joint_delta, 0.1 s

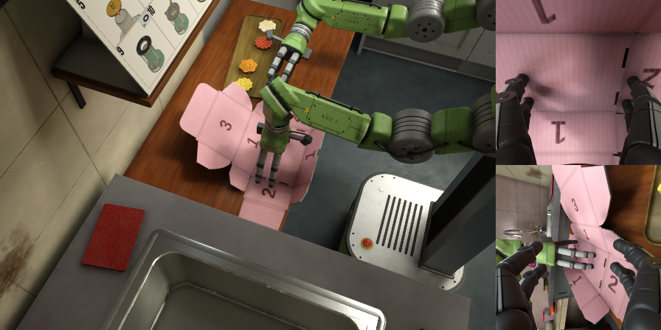R joints -5 6 42 41 99 -95 110, 577 76 923, 10 94 -34, 17 -35 -92, 94, tips 18 -55 147, 18 55 147, -18 55 147, -18 -56 147. L joints 8 -5 51 59 49 -133 -47, 512 257 835, 1 0 -100, -5 100 0, 126, tips 19 74 147, 18 -74 146, -18 -74 146, -18 74 146. Torso joints 712. Base. Camera 342 874 1831, 19 -49 -85, -93 -37 0

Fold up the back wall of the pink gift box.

R489560440463471585431501t500500500i500500500m500500499r500500500 L500500487501493513489492t500496501i500504502m500502501r500497501 B500500500
